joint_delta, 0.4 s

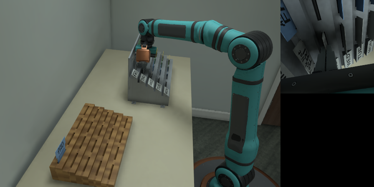R joints 45 7 97 6 81 -132, 534 -437 159, 2 13 -99, -100 7 -2, 0. Base. Camera 473 739 812, 5 -82 -58, -99 -9 4

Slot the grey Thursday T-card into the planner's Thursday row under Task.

R500501499500501500508 B500500500
